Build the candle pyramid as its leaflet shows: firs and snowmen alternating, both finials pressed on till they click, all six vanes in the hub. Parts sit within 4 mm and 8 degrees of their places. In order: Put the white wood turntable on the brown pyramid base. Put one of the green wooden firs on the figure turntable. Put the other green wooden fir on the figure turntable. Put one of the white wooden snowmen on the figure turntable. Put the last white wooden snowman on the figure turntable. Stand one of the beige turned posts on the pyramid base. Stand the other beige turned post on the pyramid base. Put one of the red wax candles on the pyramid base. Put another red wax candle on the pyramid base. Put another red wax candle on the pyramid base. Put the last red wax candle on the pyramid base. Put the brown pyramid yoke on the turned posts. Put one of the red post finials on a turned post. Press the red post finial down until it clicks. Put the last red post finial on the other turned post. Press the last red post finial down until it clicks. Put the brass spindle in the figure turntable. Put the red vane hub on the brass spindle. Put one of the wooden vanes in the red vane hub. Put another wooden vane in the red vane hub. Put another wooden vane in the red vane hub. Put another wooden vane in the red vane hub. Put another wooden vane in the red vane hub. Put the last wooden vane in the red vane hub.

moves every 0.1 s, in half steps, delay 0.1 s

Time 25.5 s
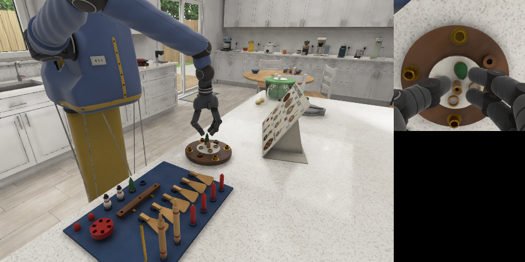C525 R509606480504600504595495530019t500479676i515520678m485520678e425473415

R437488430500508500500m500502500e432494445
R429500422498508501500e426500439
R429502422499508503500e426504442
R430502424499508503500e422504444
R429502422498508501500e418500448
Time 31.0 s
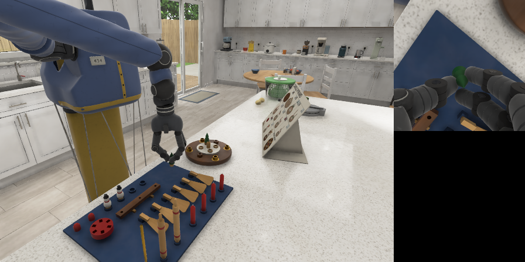C525 R478612435504600503600496504001t500487676i515516679m485505675e387481387

R582490572e583504540
R582488572e583504542
R582490572e582506545
R582490572e578508546
R579490572e575508548
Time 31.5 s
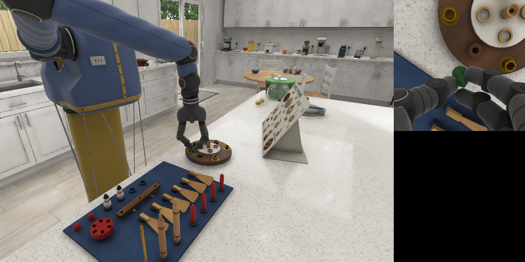C525 R500610453505600503600495504001t500487676i515516679m485505675e410481399

R572492565501500497500e570510549
R563496556e558512542
R539506536e537516525
R517514517e520518511
R503510505
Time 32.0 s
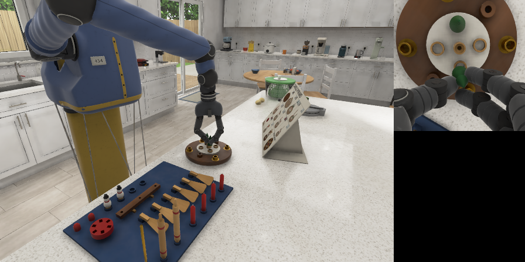C525 R513611465505600503600495504001t500487676i515516679m485505675e423484408

hold
hold
R498502504501498497500
R498506504
R498508501501500497500
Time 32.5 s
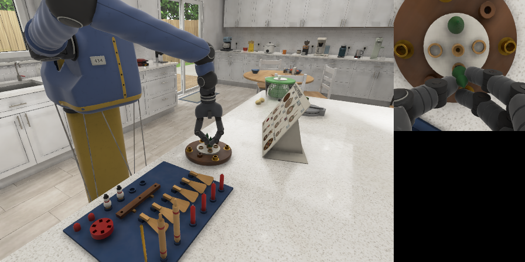C525 R513612465507600504600493505001t500487676i515516679m485505675e422485407

R499508503501500497500
R499508503t500505498i500490496
R498506504
hold
hold
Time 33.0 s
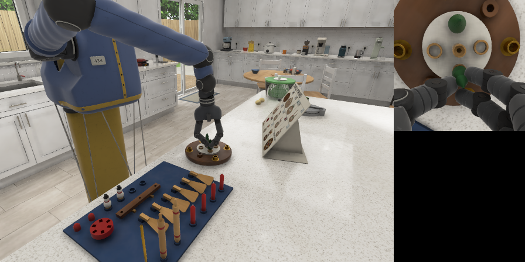C525 R513614465508600504600492505001t500487676i515516678m485505675e422486406

hold
R502500503498500501500t500503499i500495498
R502504503498500504500t500501500i500499500
Rt500498500i500502500m500502500
Rt500497500i500503500m500503500
Rt500496499i500504499m500505500
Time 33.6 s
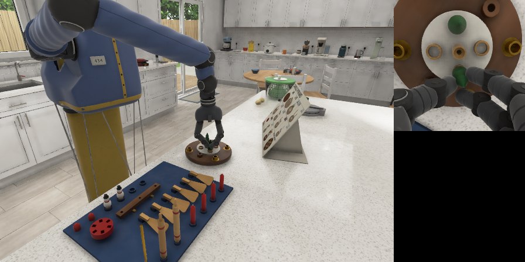C525 R513615465506600503600494505005t500485676i515518679m485507675e423487408

Rt500494500i500505500m500509501
Ri500503500m500510502
R499496503i500499500m500509502
R499488503i500499500
R499476503m500503501
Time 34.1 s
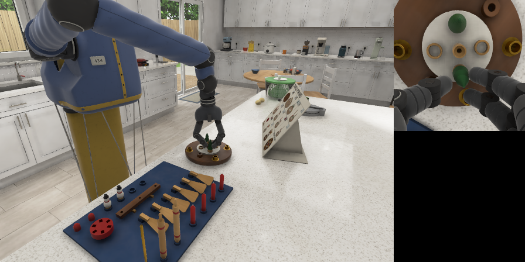C525 R513614465506600503600494505018t500479676i515520678m485518677e423486408

R499466503m500502501
R496458501e490476500
R483456490e476472490
R467456474t500497500i500502500m500503500e460472477
R445472453e440482459
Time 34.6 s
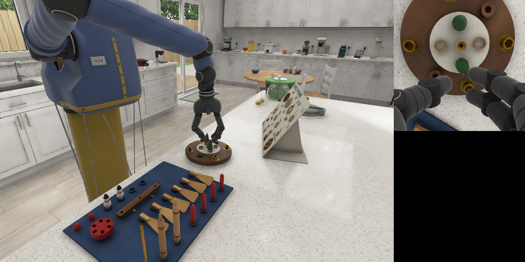C525 R510604462506600503600493505019t500479676i515521678m485520678e417479405

R428490435m500502500e425492448
R419502429e419500447
R419502429e419502449
R421502431499500503500e418504452
R422504433e419504456
